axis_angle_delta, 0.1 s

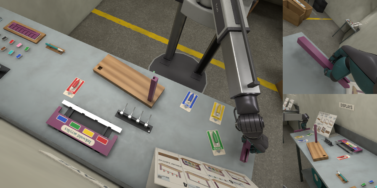R 637 477 48, 3 1 -100, -16 99 1, 17, tips 16 32 121, 20 65 123, 4 63 123, -13 61 120, -28 61 108. Base. Camera 1036 84 820, -42 -19 -89, -49 87 5

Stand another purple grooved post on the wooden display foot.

position: 1.6 -3.7 2.8; rotation: 0.13 -0.89 -0.44 5.7; gripper: 0.2; thumb: 0.0 1.9 -0.7; index: 0.0 -1.3 -0.3; middle: 0.0 -0.6 -0.2; ring: 0.0 -0.3 -0.1; little: 0.0 0.0 0.0
base: 0.0 0.0 0.0
